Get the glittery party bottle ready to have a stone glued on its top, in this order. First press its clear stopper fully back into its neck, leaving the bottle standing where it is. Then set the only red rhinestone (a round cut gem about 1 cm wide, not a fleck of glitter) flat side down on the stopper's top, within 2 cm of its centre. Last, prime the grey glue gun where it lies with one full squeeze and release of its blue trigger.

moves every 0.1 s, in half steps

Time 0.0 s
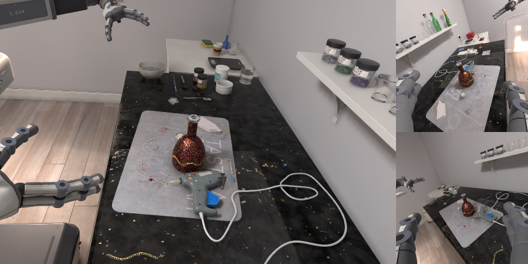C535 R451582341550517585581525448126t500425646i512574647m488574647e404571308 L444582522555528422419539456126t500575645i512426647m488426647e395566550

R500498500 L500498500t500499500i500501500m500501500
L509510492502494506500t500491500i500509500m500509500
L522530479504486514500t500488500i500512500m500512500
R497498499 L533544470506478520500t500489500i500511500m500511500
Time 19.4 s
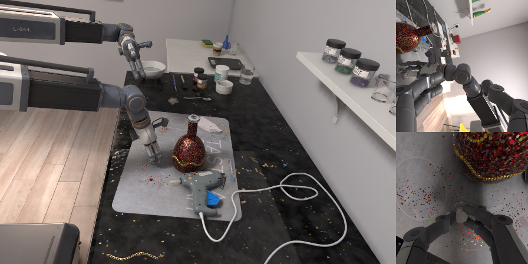C535 R478666449526596513546500411007t500485645i512509647m488508647e440601430 L458600486535512407478405479061t500540645i512462647m488461647e416588528

R490438495i500488495
R486418490504500500500
R486414485511500502500
R489436486522500505500
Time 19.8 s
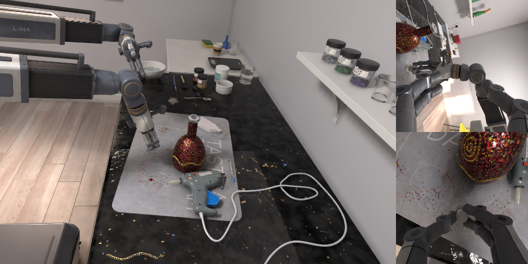C535 R475651447525595517546503411006t500485645i512509647m488508646e437588426 L458600486535512407478405479061t500540645i512462647m488461647e416588528

R494462490530500507500
R496472490536500508500
R497472488538498507500
R494472487538500507500
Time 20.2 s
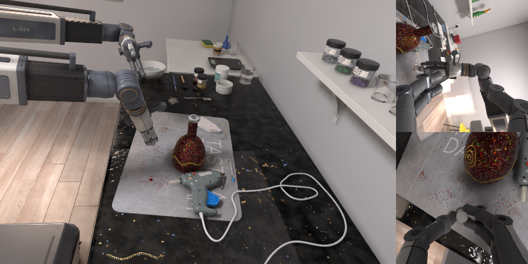C535 R474644445520589540546527415006t500485645i512509647m488508646e438585413 L458600486535512407478405479061t500540645i512462647m488461647e416588528

R494470487538500507500
R494470487538500507500
R494470487538500507500
R492468488539500509500
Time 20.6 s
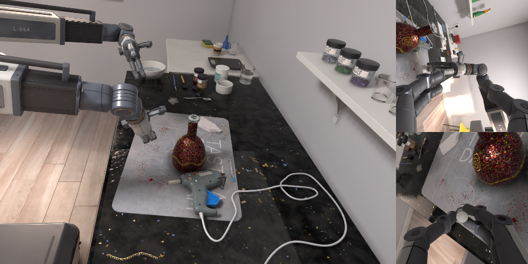C535 R473638444516576563543552426006t500485645i512509647m488508646e439587400 L458600486535512407478405479061t500540645i512462647m488461647e416588528

R492468488539500509500 L497498499
R492470488538500507500i500487495m500493498
R492470488538500507500
R494470487538498507500
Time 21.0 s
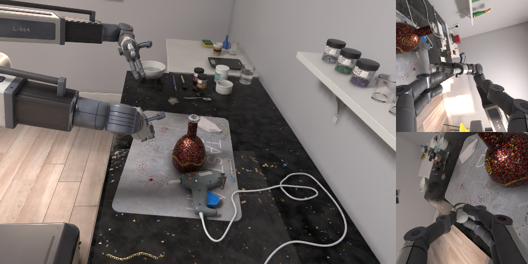C535 R472631442513556582540573444006t500485645i512509647m488508647e439591389 L458600486535512407478405479061t500540645i512462647m488461647e416588528

R494470487538498507500
R492470488539500509500
R491470489539500509500 L498498494
R492470488538500507500 L505502471
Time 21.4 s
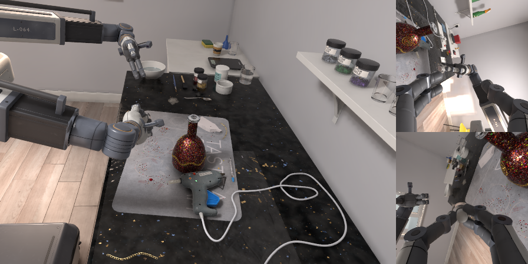C535 R470624440510532594536587467006t500485645i512509647m488508647e440598381 L458601485535513407478405479061t500540645i512462647m488461647e416588527

R494470490538500507500 L511508443
R494470490538500507500 L515512419
R492470491538500507500 L516512409
R492470491538498507500 L514512415
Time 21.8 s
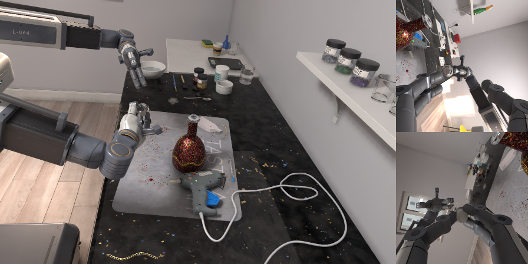C535 R469618438509505599531595492006t500485645i512509647m488508647e440606377 L461603470535513407478405479061t500540645i512462647m488461647e418590514

R492470491538498507500 L512510426
R492472491537500510500 L512508440
R492472491536500508500 L508506452
R494482494522500505500 L503504475
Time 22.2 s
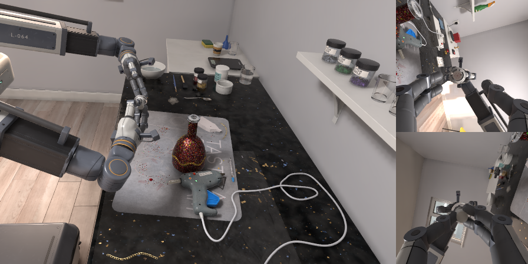C535 R468611436510478597525595519006t500485645i512509647m488508647e439614377 L464606457535513407477405479061t500540645i512462647m488461647e420592503

L499500491
hold
hold
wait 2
R498496501 L498496501
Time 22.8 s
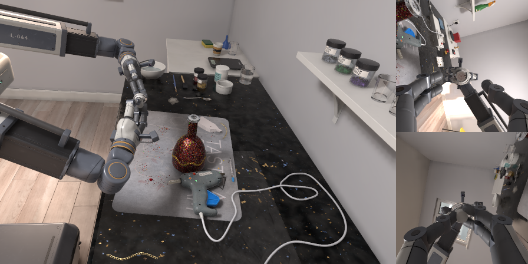C535 R468610436510476596524595522006t500485645i512509647m488508647e439615377 L464606455535513407478405479061t500540645i512462647m488461647e420592502

L499496503
R498498501
hold
Ri500487494m500494498 L497498499
hold
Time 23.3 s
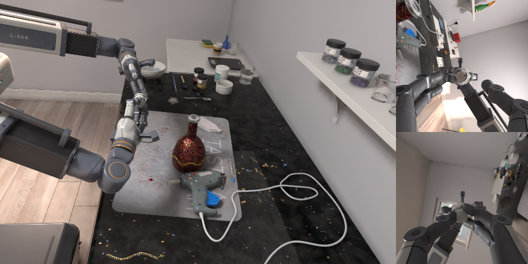C535 R468610436510476596524595521006t500485645i512509647m488508647e439615377 L464606456535513407478405479061t500540645i512462647m488461647e420592503

L500500488501500502500t500495500i500505500m500505500
L505502471505502504500
L509502459506504506500t500495500i500505500m500505500
L508502457506504506500t500498500i500502500m500502500
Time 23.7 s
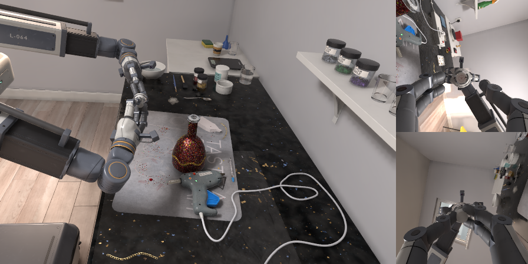C535 R468610436510476596524595521006t500485645i512509647m488508647e439615377 L465607451534516407480405476053t500535645i512466647m488466647e421591499

L507502462507502503500t500494499i500504499m500504499
L505502471506500501500t500498500i500502500m500502500
L503500482503500501500t500494499i500505499m500505499
L500498493501500502500t500501500i500500501m500500501
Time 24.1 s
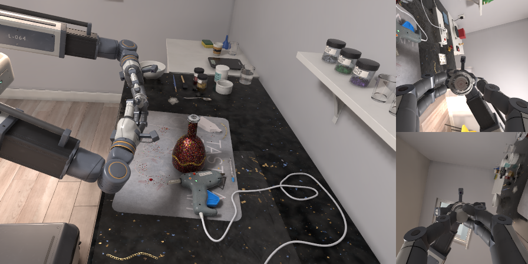C535 R468610436510476596524595521006t500485645i512509647m488508647e439615377 L466608444532520408481405473045t500531645i512469646m488469646e423590493

Li500499500m500499500
Lt500503501
Li500499500m500499500
Lt500496500i500505500m500505500
Lt500495500i500505500m500505500
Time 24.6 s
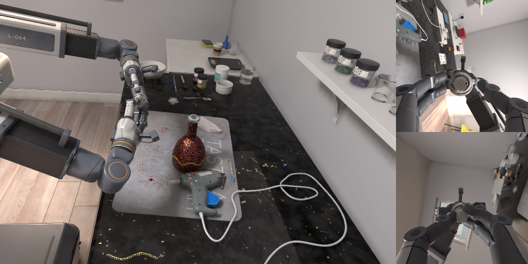C535 R468610436510476596524595521006t500485645i512509647m488508647e439615377 L466608444532520408482405473046t500532646i512469646m488469646e423590493

Lt500495500i500505500m500505500
Lt500495500i500505500m500505500
Lt500495500i500505500m500505500
Lt500495500i500505500m500505500
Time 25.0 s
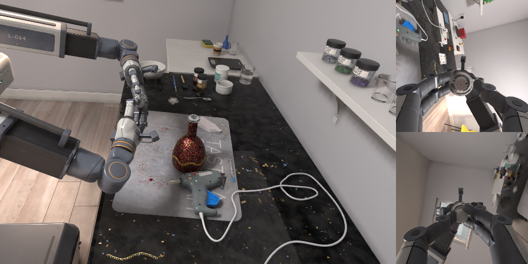C535 R468610436510476596524595521006t500485645i512509647m488508647e439615377 L466608444532520408482405473034t500526645i512475647m488475647e423590493

Lt500499500i500501500m500501500
Lt500495498i500504499m500504499
Lt500490497i500507498m500508498
Ri500486493 Lt500487496i500510497m500510497
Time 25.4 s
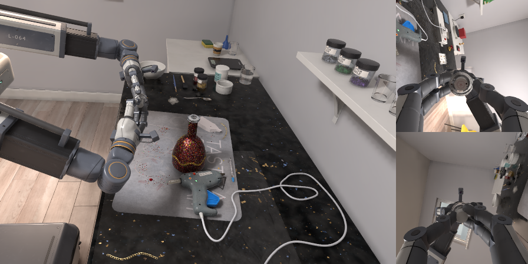C535 R468610436510476596524595521006t500485645i512509647m488508647e439615377 L466608444532520408482405473031t500524645i512476646m488476647e423590493

hold
Lt500487496i500511497m500511497
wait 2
Rt500507497i500493497m500497499 Li500510497
Rt500501500i500499500m500499500
Rt500498500i500501500m500502500
Rt500497500i500503500m500503500
Rt500497500i500504500m500504500
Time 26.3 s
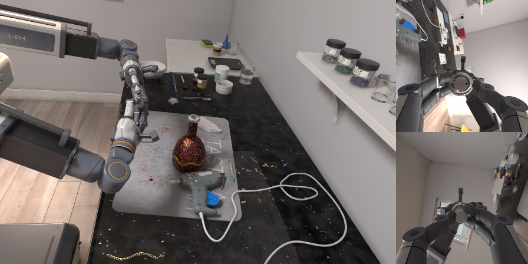C535 R468610436510476596524595521011t500483646i512511647m488510647e439615377 L466608444532520408482405473030t500524645i512477646m488476646e423590493

Rt500493500i500510500m500512500
Rt500490500i500514500m500515500
Rt500494500i500511500m500511500
Rm500508500
